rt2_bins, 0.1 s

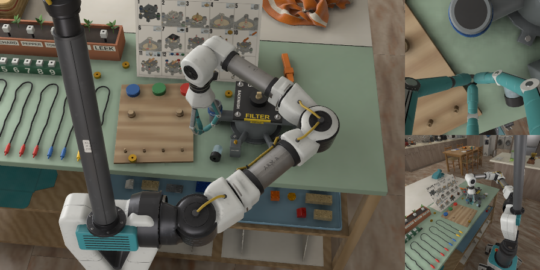R 508 -197 59, -1 -1 -100, -85 -53 1, 6, tips 0 -9 200, 8 4 200, -9 5 200. Base. Camera -460 -269 1411, 57 4 -82, 4 -100 -2

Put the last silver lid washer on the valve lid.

0 132 119 140 128 128 128 255 128 128 128 128 128 128 128 128 128 128 128 128
